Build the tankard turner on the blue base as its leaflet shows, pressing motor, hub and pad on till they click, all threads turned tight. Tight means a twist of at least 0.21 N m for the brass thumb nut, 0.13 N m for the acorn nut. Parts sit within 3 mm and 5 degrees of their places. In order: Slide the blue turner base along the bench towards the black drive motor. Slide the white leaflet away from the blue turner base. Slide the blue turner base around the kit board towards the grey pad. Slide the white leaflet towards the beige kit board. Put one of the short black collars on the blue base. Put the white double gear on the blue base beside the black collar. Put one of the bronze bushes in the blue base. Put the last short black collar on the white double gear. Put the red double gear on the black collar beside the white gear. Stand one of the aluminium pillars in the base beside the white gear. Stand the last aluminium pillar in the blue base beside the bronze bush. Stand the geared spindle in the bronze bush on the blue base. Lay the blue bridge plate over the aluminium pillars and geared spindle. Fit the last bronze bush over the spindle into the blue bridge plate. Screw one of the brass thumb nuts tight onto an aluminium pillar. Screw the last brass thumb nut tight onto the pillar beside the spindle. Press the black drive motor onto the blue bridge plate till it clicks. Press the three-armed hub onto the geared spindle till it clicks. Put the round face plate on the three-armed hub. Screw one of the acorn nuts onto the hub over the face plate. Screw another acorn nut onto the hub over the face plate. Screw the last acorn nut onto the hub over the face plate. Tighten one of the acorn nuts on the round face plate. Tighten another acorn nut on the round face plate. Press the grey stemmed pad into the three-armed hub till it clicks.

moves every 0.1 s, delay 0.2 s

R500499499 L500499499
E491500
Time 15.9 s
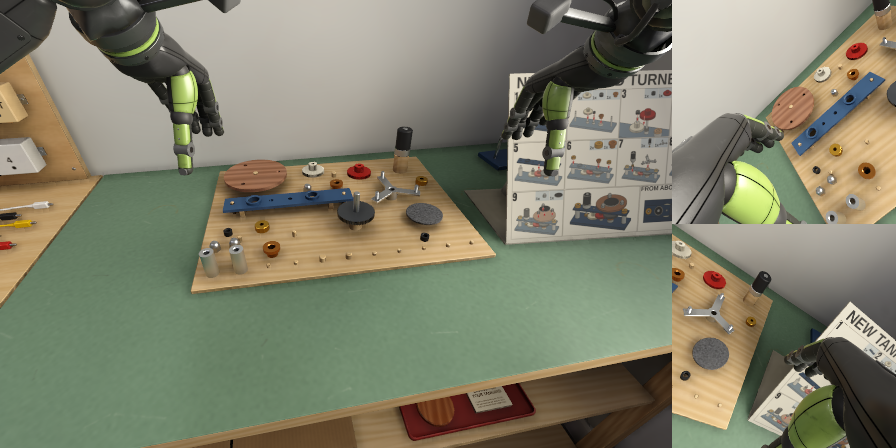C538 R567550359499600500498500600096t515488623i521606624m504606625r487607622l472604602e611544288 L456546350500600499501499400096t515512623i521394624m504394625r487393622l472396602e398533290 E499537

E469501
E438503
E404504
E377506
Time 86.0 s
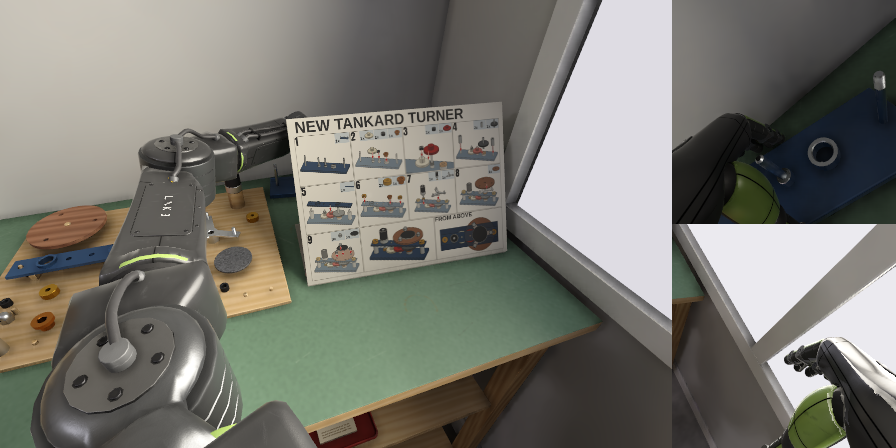C539 R608554247500600500566500575096t515488623i521606624m504606625r487607622l472604602e614546166 L489616441514599504509503400092t515506624i521402626m504398625r488399621l472400605e445558349 E552538

L499499499t501471502i499511503m500502501r500500501
Lt502448496i499523503m500506501r500498500
Lt503441491i499531501m500512500r500507501
Lr500509501
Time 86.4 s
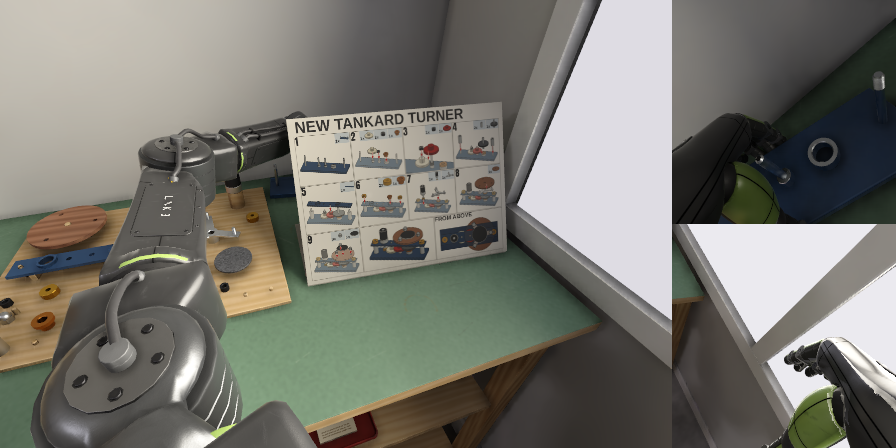C539 R608554247500600500566500575096t515488623i521606624m504606625r487607622l472604602e614546167 L489616441514599504509503400086t515503625i521402626m504402626r488403622l472404607e445558349 E552538

Lt503444490i499532500m500513500
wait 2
L499499500
L499497500
L499496501
L499494500501500500500
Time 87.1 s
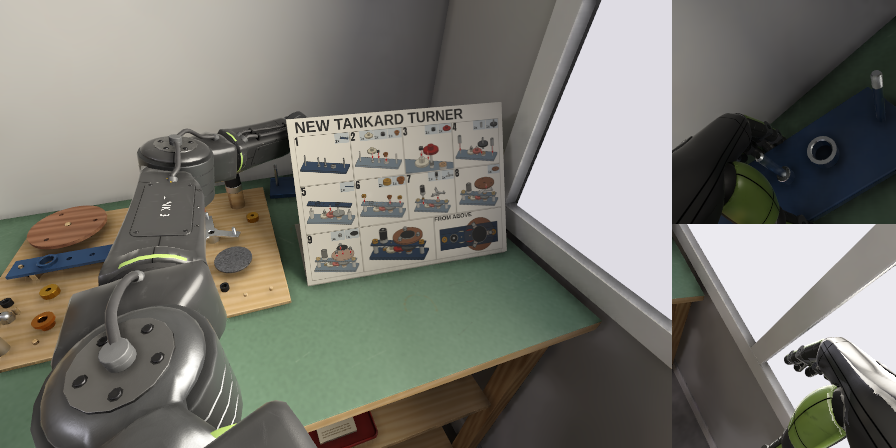C539 R608554247500600500566500575096t515488623i521606624m504606625r487607622l472604602e614546167 L489616441513599504508503400084t516501625i521403626m504403626r487404622l472404607e445558349 E552538

L499491500
L499489500
L499487500
L499484500
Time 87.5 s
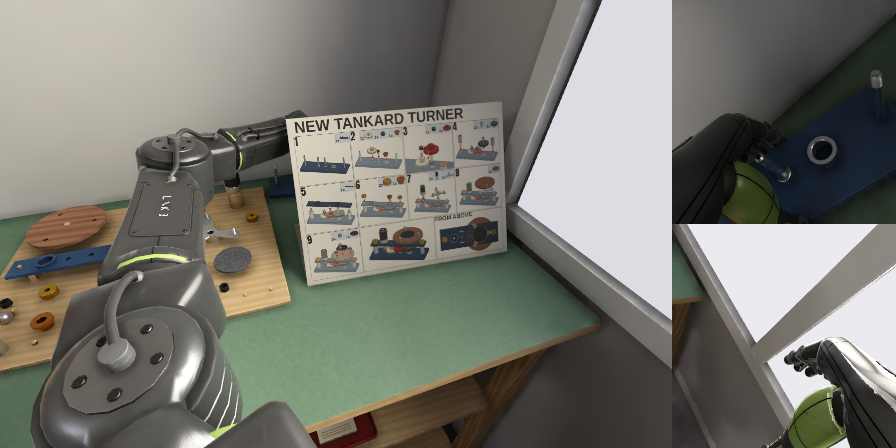C539 R608554247500600500566500575096t515488623i521606624m504606625r487607622l472604602e614546166 L489615440513599503508502400084t516502625i521403626m504403626r487404622l472404607e444558348 E552538

L500483500
L501481500t503443489i499530500m500514499r500507500
L501481499
L501484498
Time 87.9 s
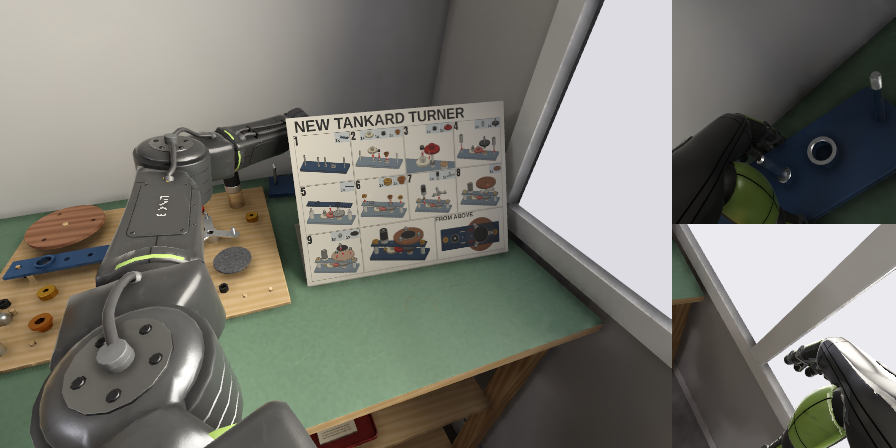C539 R608554246500600500566500575096t515488623i521606624m504606625r487607622l472604602e614546164 L489614440513599503508502400083t516501625i520403626m504403626r487404622l472404607e444557347 E552538

Lt498520502i501497498m500510500r500513500l500510503
Lt496546504i501480499m500495500r500500499l501505502
Lt496556501i501478499m500491500r500496500l500501500
Lt499528500m500490500
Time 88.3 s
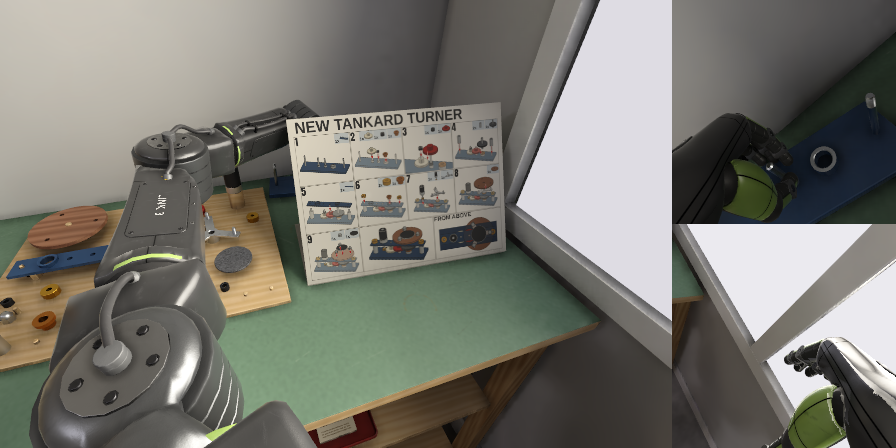C539 R608554247500600500566500575096t515488623i521606624m504606625r487607622l472604602e614546167 L489610441514599505509504400038t516475624i521424626m504419625r487417622l472411609e444557349 E552538

Lt500504500i500495500r500496500
L500497498i500503500m500503500r500502500l500502500
L495493498t500486501i500513500m500512500r500511500l500511500
L488489497t500489500m500512500r500511500
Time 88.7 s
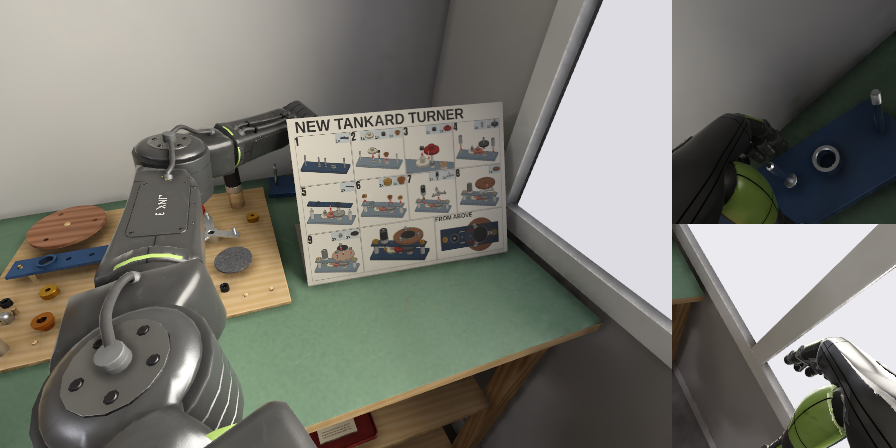C539 R608554247500600500566500575096t515488623i521606624m504606625r487607622l472604602e614546166 L489610441513599505508503400075t515500624i521410625m504410625r487409622l473411609e444557349 E552538

L482485495t500489500i500512500m500512500r500511500
R499499499 L480482494t500490500i500512500m500512500r500512500l499508499
L477479492500503500500t500489500i500512500m500512500r500512500l500512500
L475478491501508500500t500490500i500512500m500512500r500513500l500512500
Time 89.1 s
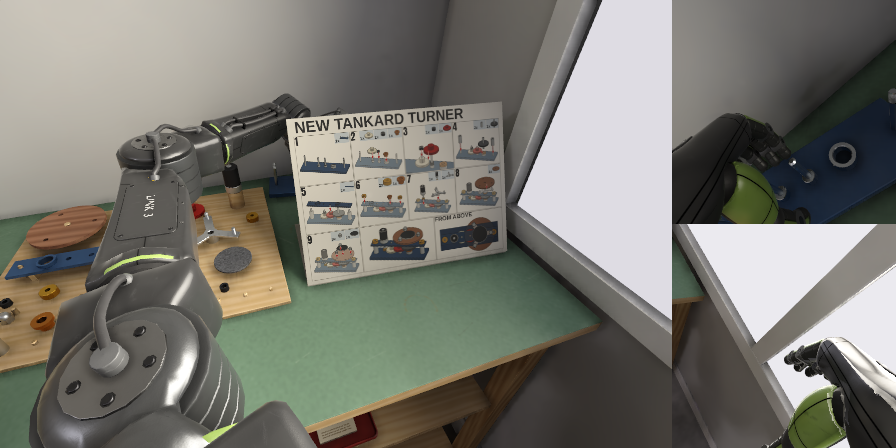C539 R608554247500600500566500575096t515488623i521606624m504606625r487607622l472604602e614546166 L483605440513599505508504400047t515487624i521426625m504425625r487423622l472423609e439556347 E552538

L473477487502515500500t500489500i500512500m500512500r500513500l500512500
L472477483502523500500t500489500i500505500m500505500r500506500l500505500
L470477481502528500500t500489500i500506500m500506500r500506499l500505500
L471477481503529500500t500495500i500502500m500502500
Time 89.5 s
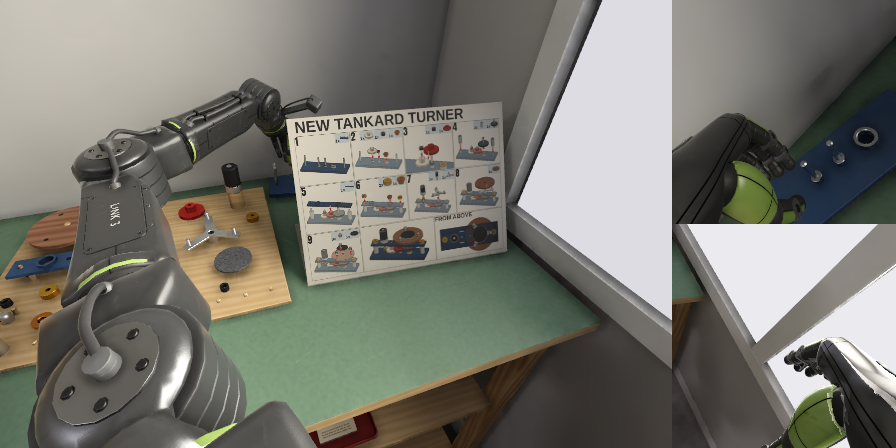C539 R608554247500600500566500575096t515488623i521606624m504606625r487607622l472604602e614546166 L471595435514599504487506401020t515474625i521440626m504439626r487439622l472437609e427556340 E552538

L472478482503529500500t501486495i499511497m500507498r500503500
L476480482503528500500t500495500i500501500m500502500
L484486481503528500500t502483494i500508497m500505498
L495493482504527500500t500506502i501496501m500498501
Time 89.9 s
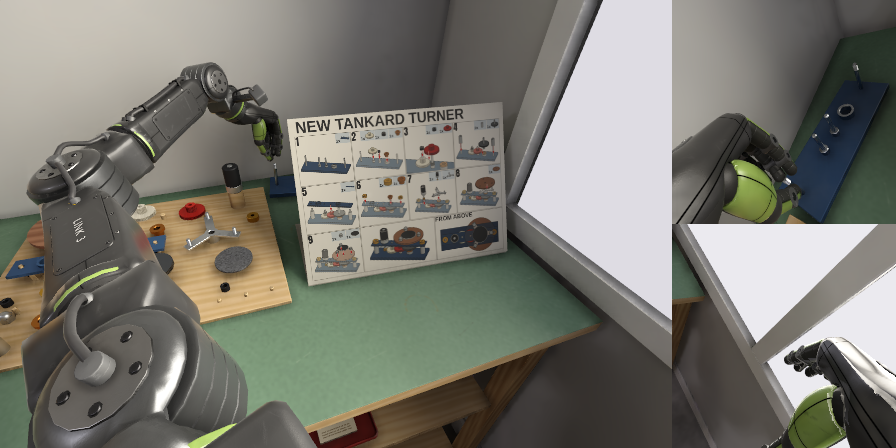C539 R608554247500600500566500575096t515488623i521606624m504606625r487607622l472604602e614546167 L460586427516599502447510416001t515462622i520447624m504444625r487442622l472440609e421558336 E552538

L506500483504526500500t500504502
L514505482504525499500
L518508482504525499500t499501501
L518508483505525499500
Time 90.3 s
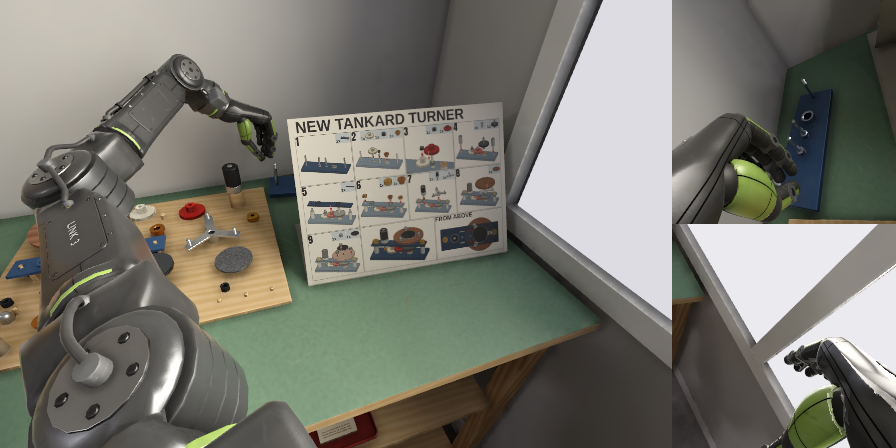C539 R608554247500600500566500575096t515488623i521606624m504606625r487607622l472604602e614546167 L461586420517599502419515443006t515464625i521443625m504443625r487442622l472440609e420558335 E552538

L518508483505524499500
L519508483504524498500
L516507485503521498500
L512505489502515499500
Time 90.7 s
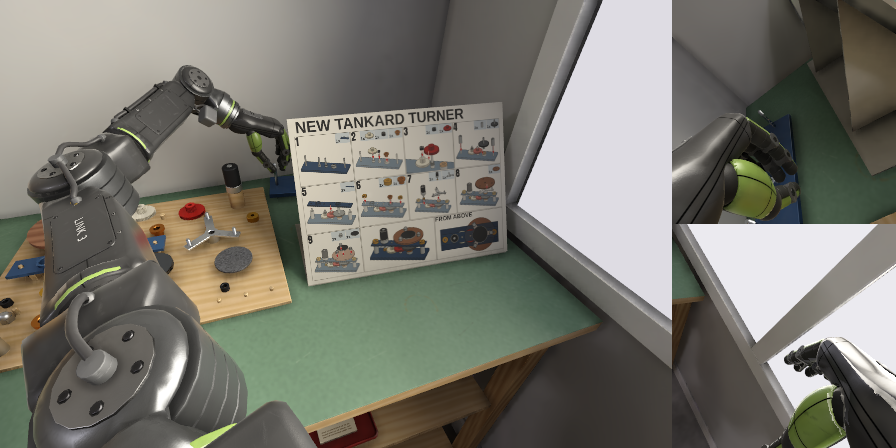C539 R608554247500600500566500575096t515488623i521606624m504606625r487607622l472604602e614546167 L469590413520598502404520478006t515464624i521443625m504443625r487442622l472440609e422557337 E552538

L507502493502508500500
L503500496501503500500
hold
hold
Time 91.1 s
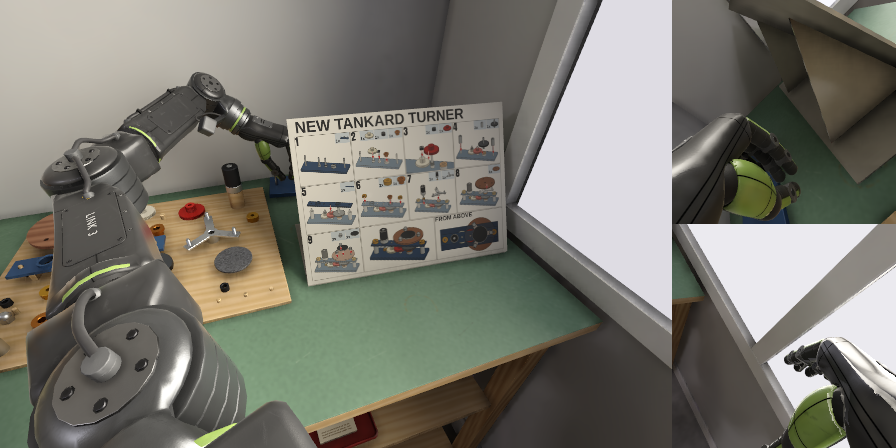C539 R608554247500600500566500575096t515488623i521606624m504606625r487607622l472604602e614546166 L472592410521598502403521493006t515464624i521443625m504443625r487442622l472440609e424557338 E552538

hold
R501499499 L500499499
R501496499e500496500 Le500497500
R500492498e500492500 Le500493500
R500489498e500489500 L500499499e500490500
R500487499e500487500 Le500488500
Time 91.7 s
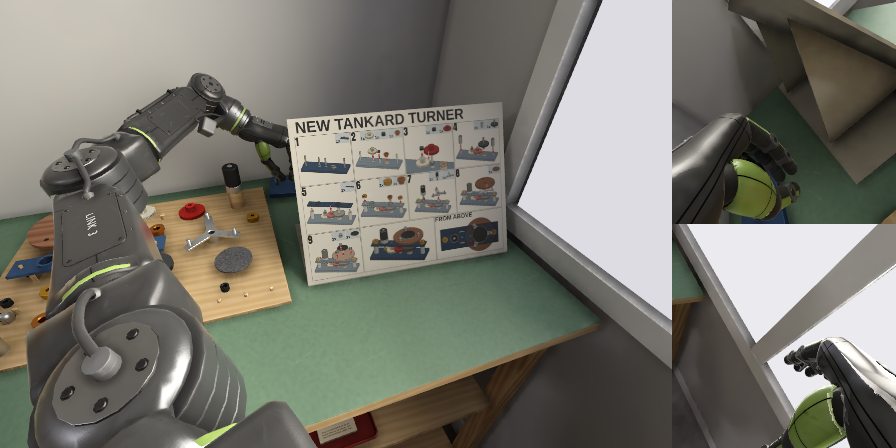C539 R608554247500600500566500575096t515488623i521606624m504606625r487607622l472604602e614545167 L472593410521598502403521493006t515464624i521443625m504443625r487442622l472440609e424557338 E552538

R500484499e500484501 Le500486500
R500482499e500482501 Le500484500
R500481499e500481501 Le501483501
R500479499e500480501 Le501482501
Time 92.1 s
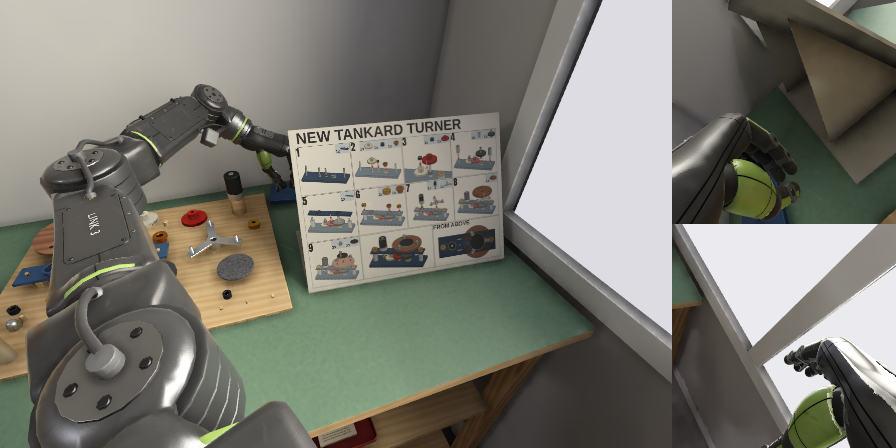C539 R608554247500600500566500575096t515488623i521606624m504606625r487607622l472604602e614545167 L472599410521598501403521493006t515464624i521443625m504443625r487442622l472440609e424557338 E552538

R501478498e500480501 Le502482501
R501478498e500480501 Le502482502
R500480498e500481501 Le503482502
R500481499e500481501 Le503482502
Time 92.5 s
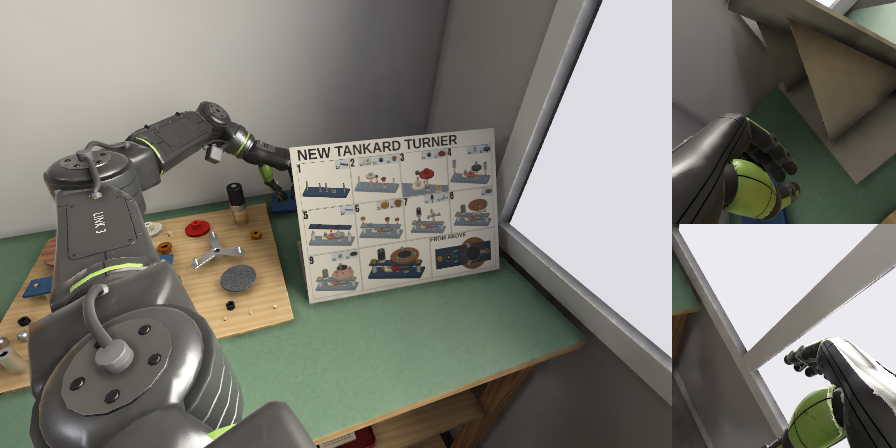C539 R608553247500600500566500575096t515488623i521606624m504606625r487607622l472604602e614544167 L472607410521598501403521493006t515464624i521443625m504443625r487442622l472440609e424557338 E552538

R500482499e500481500 Le504481503
R500484498e500482499 L499498499e505482503
R500487498e500486499 Le504485503
R500490498e500490500 L500498498
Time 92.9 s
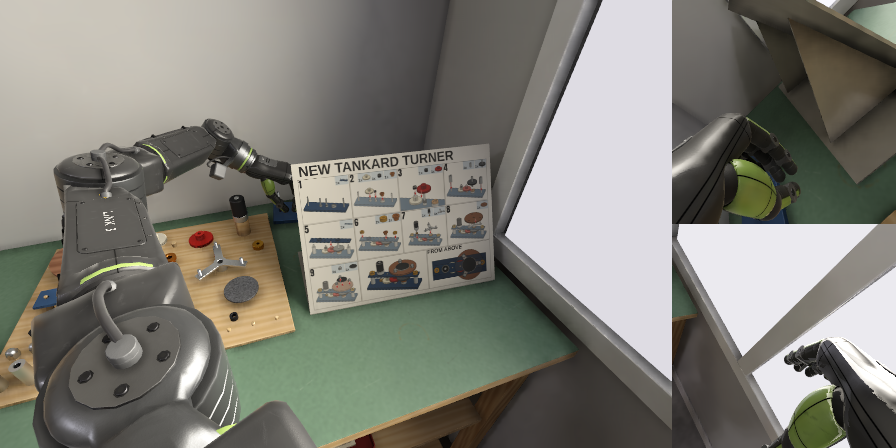C539 R608554247500600500566500575096t515488623i521606624m504606625r487607622l472604602e614545166 L472616410521598501403521493006t515464624i521443625m504443625r487442622l472440609e425558339 E552538

R499492498e500493501
Re500496501
hold
hold
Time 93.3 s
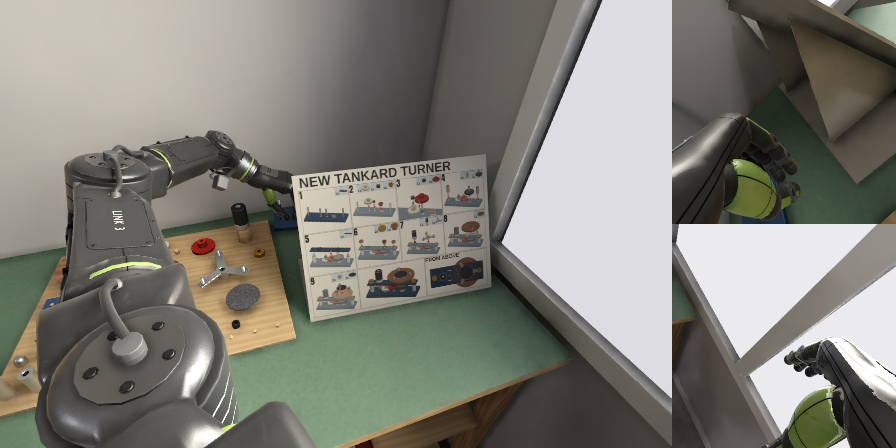C539 R608554247500600500566500575096t515488623i521606624m504606625r487607622l472604602e614546166 L472620409521598501403521492006t515464624i521443625m504443625r487442622l472440609e426559339 E552538

hold
hold
L500497499
hold
hold
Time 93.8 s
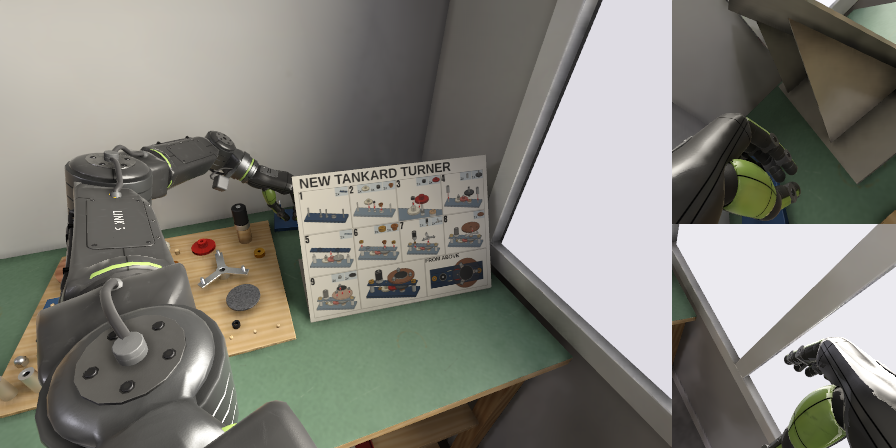C539 R608554247500600500566500575096t515488623i521606624m504606625r487607622l472604602e614546166 L472620410521598501403521492006t515464624i521443625m504443625r487442622l472440609e426559340 E552538

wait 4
Le501501500
L500497499500501501500
Le501501500
L500498499501500500500e500500500
L500499498e500500500
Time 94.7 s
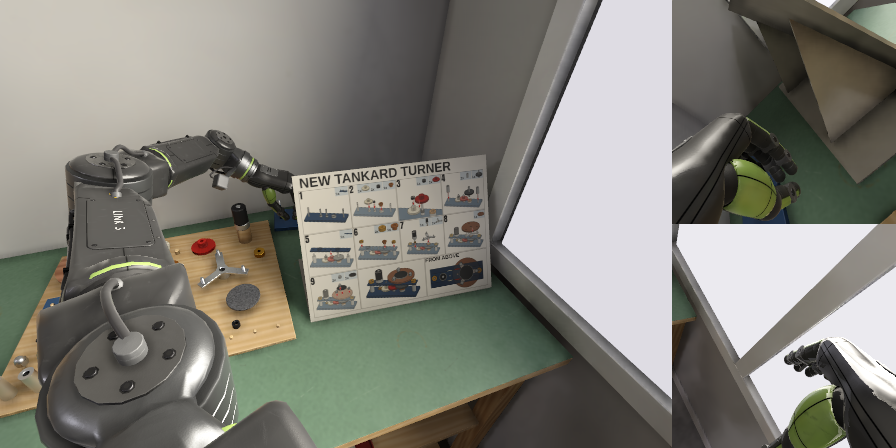C539 R608554247500600500566500575096t515488623i521606624m504606625r487607622l472604602e614546166 L472619410521598501402521493006t515464624i521443625m504443625r487442622l472440609e426559340 E552538

R500499498 Le501500500
Le501502500
L500498499e501501501
L501498499e501501501
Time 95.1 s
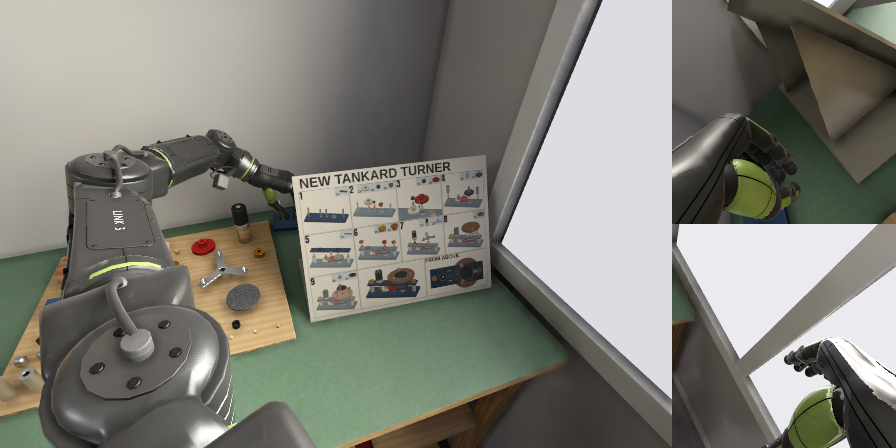C539 R608554247500600500566500575096t515488623i521606624m504606625r487607622l472604602e614546166 L472620410521598502402521493006t515464624i521443625m504443625r487442622l472440609e426559340 E552538

Le501500501
Le501500501
Le501501501
L500498498e501501501
Le501500500
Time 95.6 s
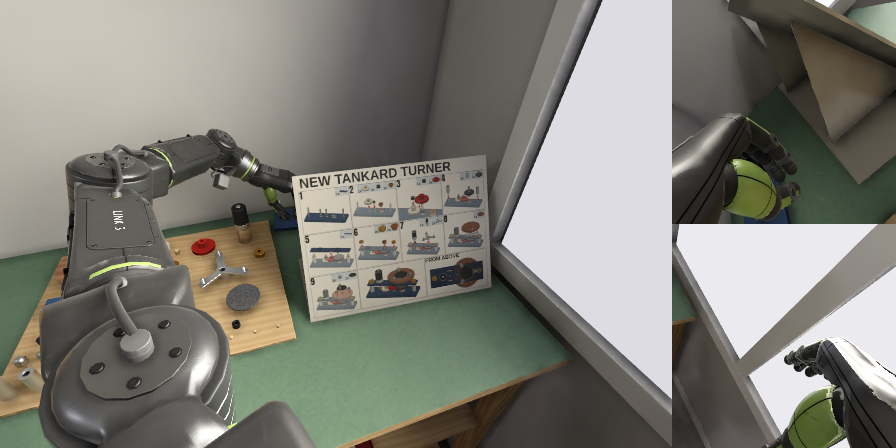C539 R608554247500600500566500575096t515488623i521606624m504606625r487607622l472604602e614546166 L473620410521598502402521493006t515464624i521443625m504443625r487442622l472440609e426560340 E552538

L500498498e501500501
Le501501501
Le501557493
Le500554493
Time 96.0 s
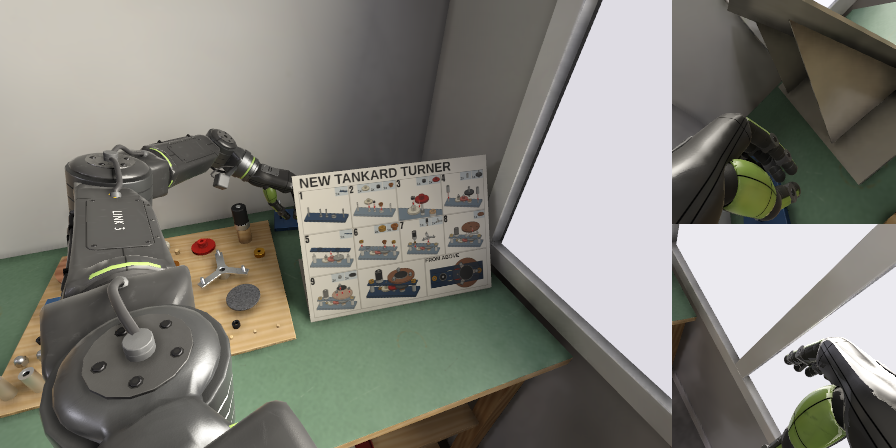C539 R608554247500600500566500575096t515488623i521606624m504606625r487607622l472604602e614546166 L473620410521598502402521493006t515464624i521443625m504443625r487442622l472440609e426559340 E552538

Le498539494
Le498527496
L500499498500500500500e498524497
Re500499501 Le509583491
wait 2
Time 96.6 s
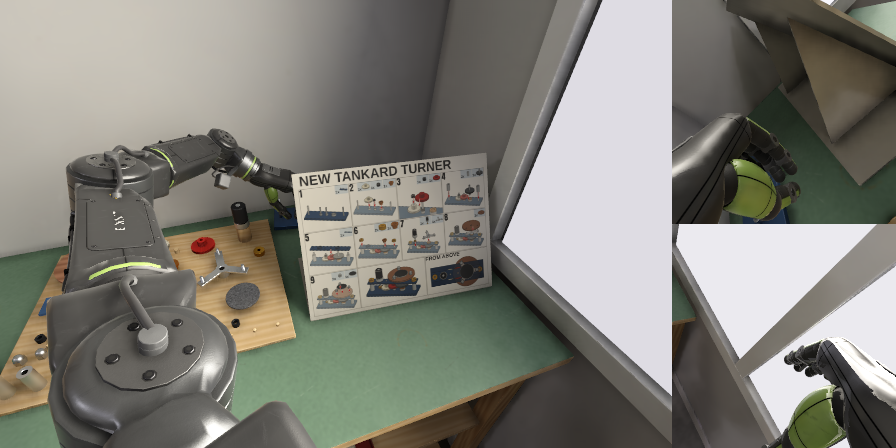C539 R608553247500600500566500575096t515488623i521606624m504606625r487607622l472604602e614545167 L477618410521598501402521497006t515464624i521443625m504443625r487442622l472440609e428560341 E552538

hold
L456519498493484500500t500507500i500493501m500493500r500493500l500493500
L452526498488479500500t500516500i500484501m500484500r500484500l498485500
L457533496483476501500i500485500l499486500
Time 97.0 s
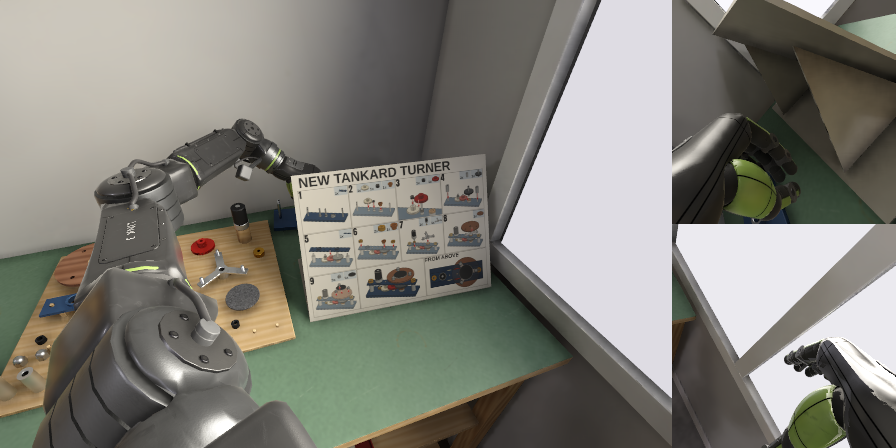C539 R608554247500600500566500575096t515488623i521606624m504606625r487607622l472604602e614546166 L486616409521598501402521506008t515465624i521442625m504441625r487441622l472439609e432570342 E552538

L470537494479476501500l501491500
R500499499 L489535493479480501500
L510523494484489501500
L518514494488495502500
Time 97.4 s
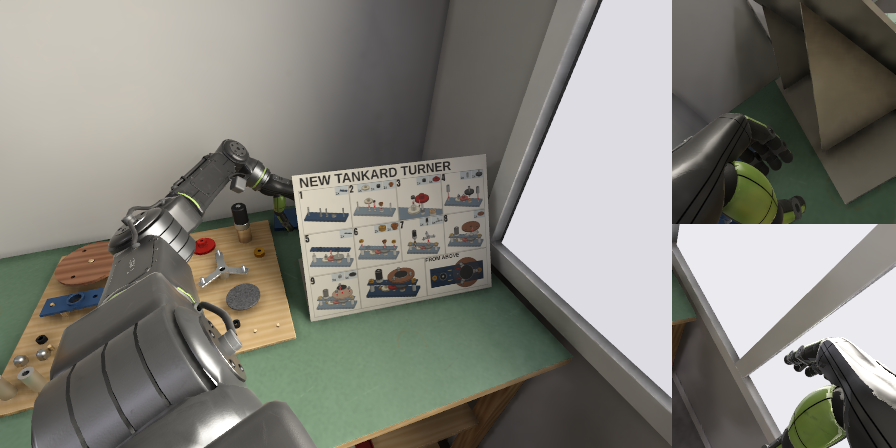C539 R608553247500600500566500575096t515488623i521606624m504606625r487607622l472604602e614545166 L478630407522596482405517475038t515479624i521427625m504427625r487426622l472424609e434585339 E552538

L518512493490497503500
L514509493492499503500
L510506494494501503500
L506503496
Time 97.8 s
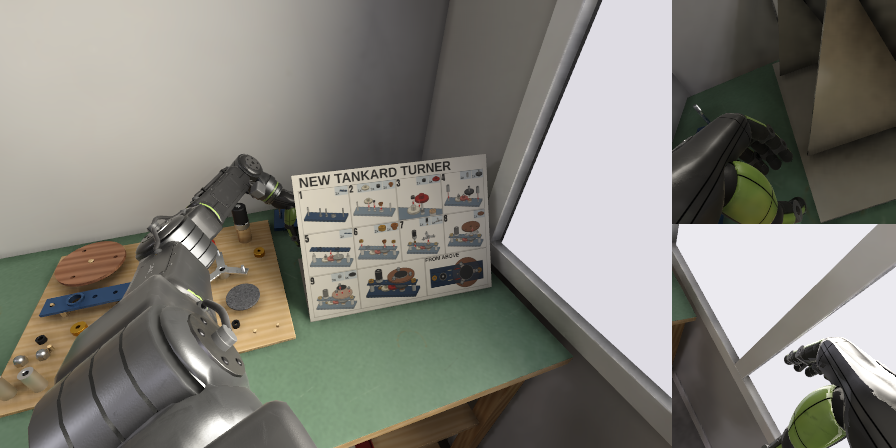C539 R608554247500600500566500575096t515488623i521606624m504606625r487607622l472604602e614545166 L484636404520593468406509468038t515480624i521427625m504427625r487426622l473424609e441587341 E552538

hold
hold
hold
L508496499500502500500
L516494499500504499500
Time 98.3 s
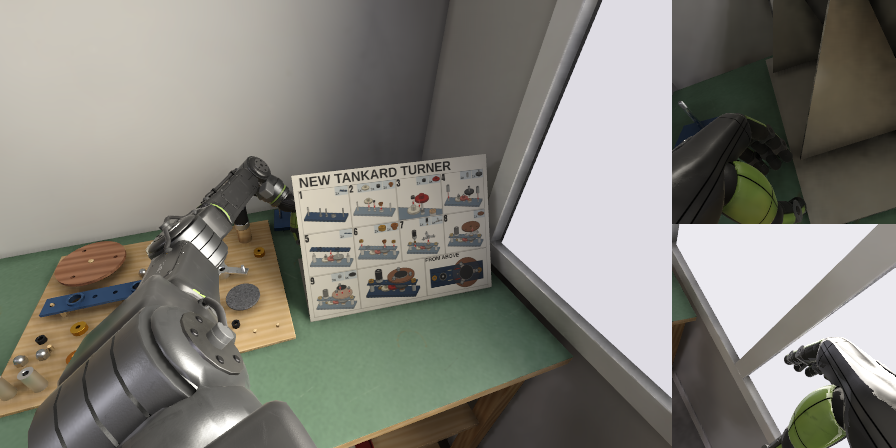C539 R608554247500600500566500575096t515488623i521606624m504606625r487607622l472604602e614545166 L486637403518592465405507468038t515480624i521427625m504427625r487426622l473424609e443587342 E552538

L521493499499505498500
L520494499499505499500
L517496494497504499500
L512498489495503499500
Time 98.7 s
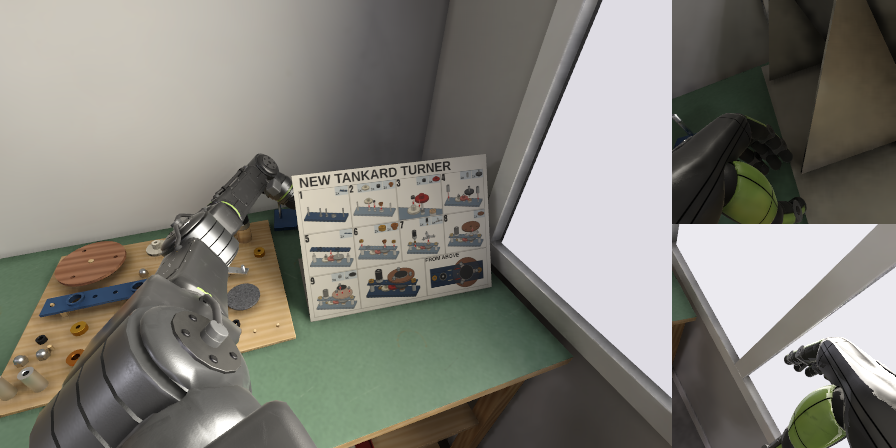C539 R608554247500600500566500575096t515488623i521606624m504606625r487607622l472604602e614545166 L493635403518591463404508474038t515480624i521427625m504427625r487426622l473424609e451587345 E552538

L508500486494502500500
L505502485494501500500
L503503485493500500500
L503502487494500500500
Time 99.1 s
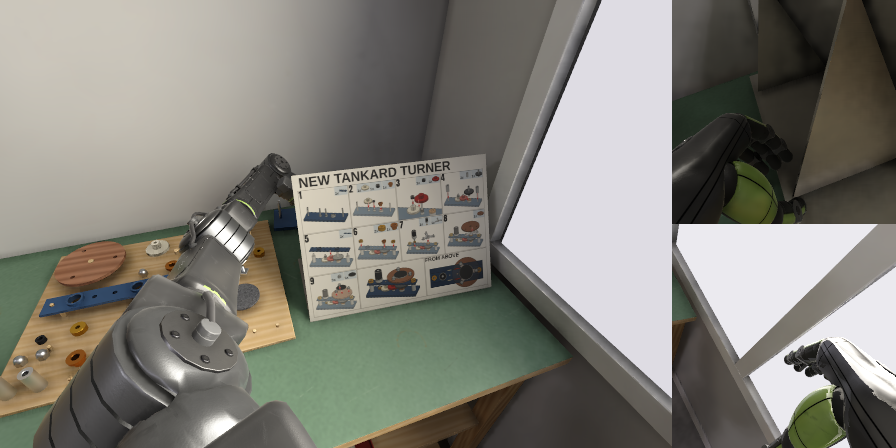C539 R608554247500600500566500575096t515488623i521606624m504606625r487607622l472604602e614545166 L498635399516588456403507477038t515480624i521427625m504427625r487426622l473424609e452588345 E552538

L502500491
hold
hold
hold
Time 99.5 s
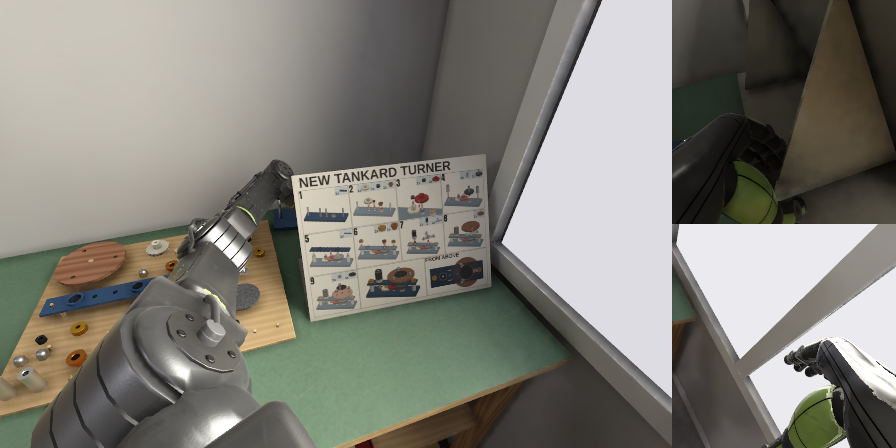C539 R608554247500600500566500575096t515488623i521606624m504606625r487607622l472604602e614545166 L499637394516585450403505477038t515480624i521427625m504427625r487426622l473424609e451590344 E552538

Lt500494500i500504500m500505500r500506500l500504500
hold
Lt500494500i500504500m500505500r500506500l500504500
Lt500495500i500504500m500506500r500506500l500505500
Lt500496500i500504500m500505500r500506500l500505500
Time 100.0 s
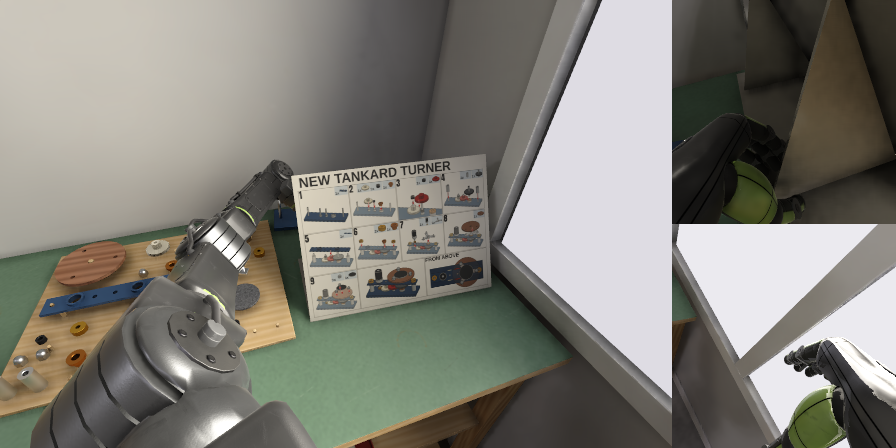C539 R608554247500600500566500575096t515488623i521606624m504606625r487607622l472604602e614545166 L499636395516585450403505477030t515475624i521430625m504431625r487431622l473428609e451590344 E552538

Lt500496500i500504500m500506500r500506500l500505500
Lt500496500i500504500m500506500r500506500l500505500
Lt500496500i500504500m500506500r500506500l500505500
Lt500495500i500505500m500506500r500506500l500505500
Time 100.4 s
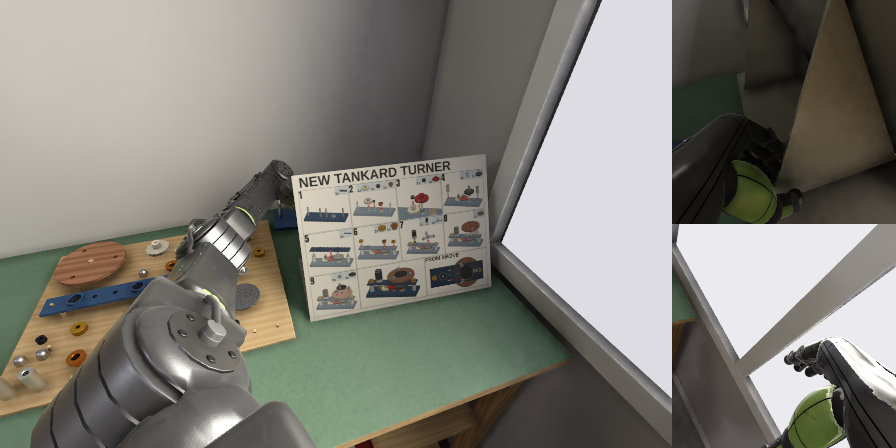C539 R608554247500600500566500575096t515488623i521606624m504606625r487607622l472604602e614545166 L499636395516585450403505477019t515470625i521435625m504437626r487438622l472433609e451590344 E552538

Lt500495500i500505500m500506500r500506500l500505500
Lt500495500i500505500m500506500r500506500l500506500
Lt500495500i500505500m500506500l500506500
Lt500497500i500505500l500506500
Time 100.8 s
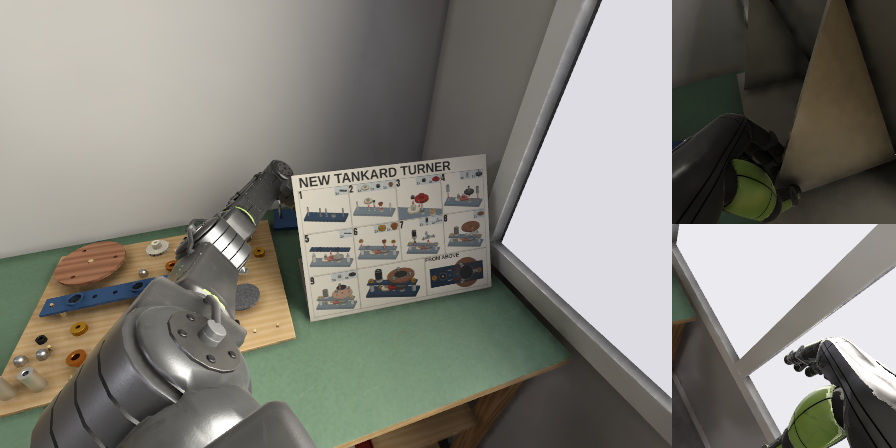C539 R608554247500600500566500575096t515488623i521606624m504606625r487607622l472604602e614545166 L499636395516585450403505477007t515465625i521440625m504445626r487445622l472440609e451590344 E552538

Lt500500499i500505500
Li500505500m500501499
Lt501490497i499503499m500504498r500504500l500505500
Lt503474490i499510495m501508496
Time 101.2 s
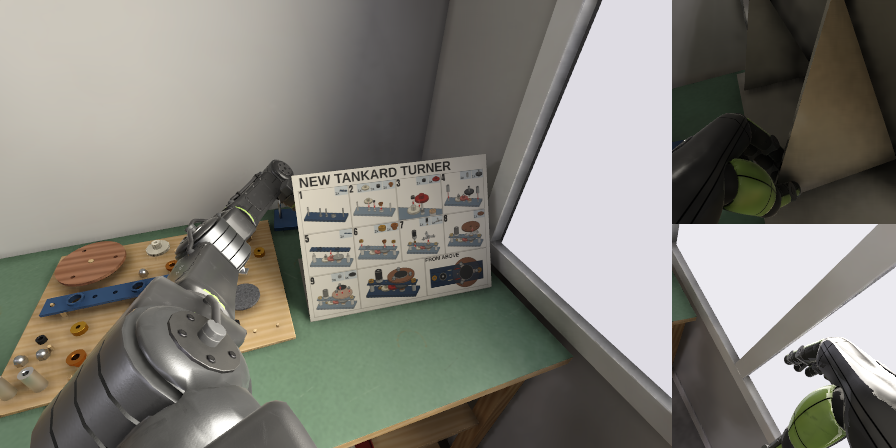C539 R608554247500600500566500575096t515488623i521606624m504606625r487607622l472604602e614545166 L499636395516585450403505477002t515464625i521446626m504448626r487449622l472446609e451590344 E552538

Lt505461481i498517491m501511494
Lt506460478i498519490m501513493r502508496
L500498498499500500500r502509496
Lt505462478i497519490m501514492r502509496
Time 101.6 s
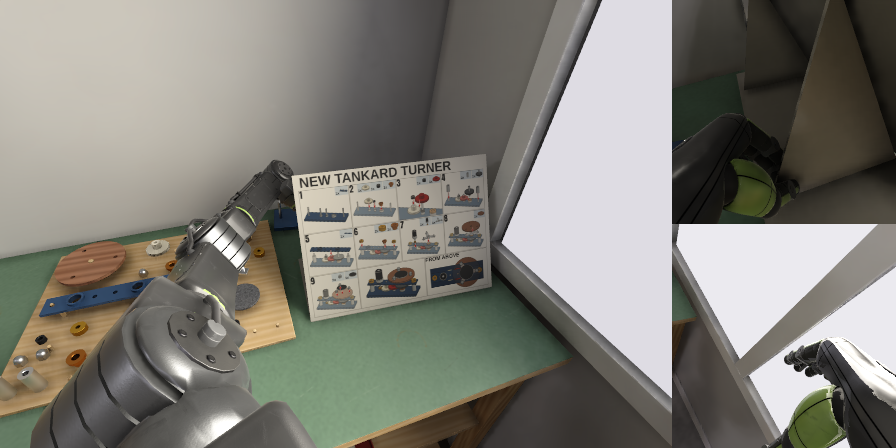C539 R608554247500600500566500575096t515488623i521606624m504606625r487607622l472604602e614545166 L499637395516585450403505477000t515460624i522448625m504448626r487450623l472451610e451590344 E552538

Lr501506497
hold
hold
L499499497500498500500
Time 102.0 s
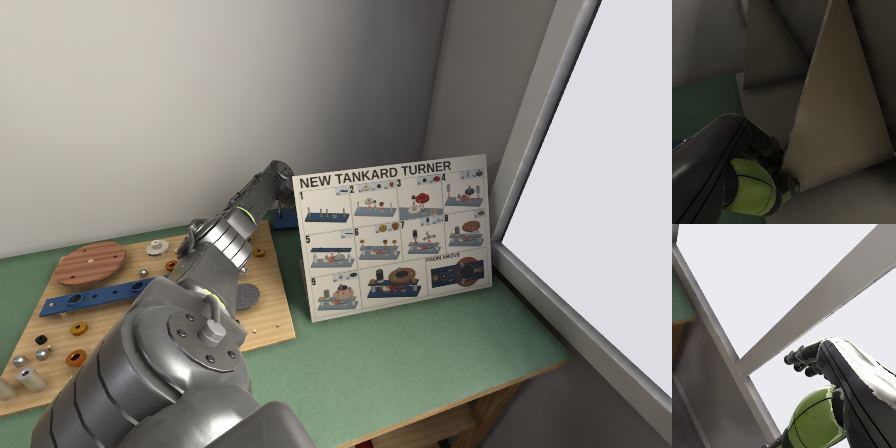C539 R608554247500600500566500575096t515488623i521606624m504606625r487607622l472604602e614545166 L499636394516585450403505478000t516460624i521448625m503448626r487452622l472451609e452590344 E552538

L498499495500496500500
L497499491500494501500
L496499488500493501500
L496499485500492500500
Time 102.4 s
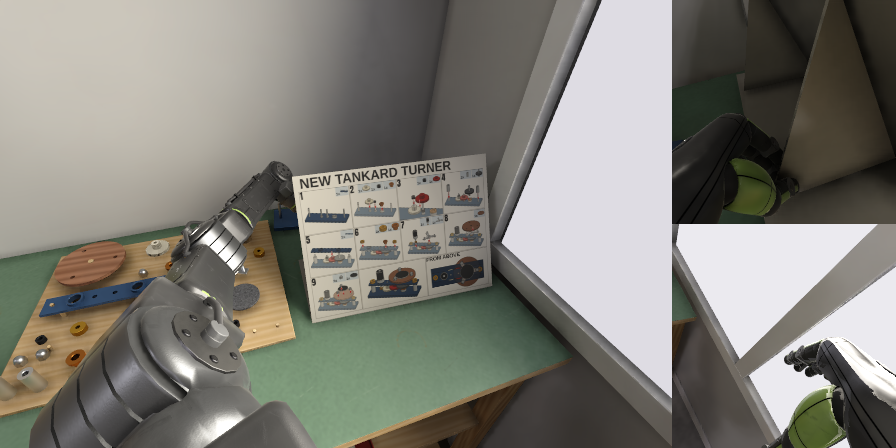C539 R608554247500600500566500575096t515488623i521606624m504606625r487607622l472604602e614545166 L498636393518585451404506474000t515460624i521448625m503448626r486452622l472451609e446592341 E552538

L497499483499490500500
L498499481499489500500
L499499481499489500500t504462478m502515492r503508496
L500499481499490500500e473497481
